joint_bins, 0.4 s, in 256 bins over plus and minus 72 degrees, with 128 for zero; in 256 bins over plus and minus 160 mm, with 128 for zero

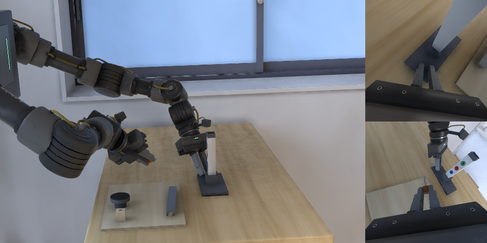R joints 57 24 -89 110 -20 -49 40, 524 33 861, 57 56 -60, 81 -24 54, 14. L joints 60 19 -60 47 -56 -8 -140, 699 143 777, 31 -49 -82, -85 -53 0, 14. Torso joints 735. Base. Camera 588 -1518 1367, 3 97 -25, 100 -4 -3

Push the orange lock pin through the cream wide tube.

119 124 134 122 142 127 137 0 128 128 128 128 128 128 128 32 128 128 128 128
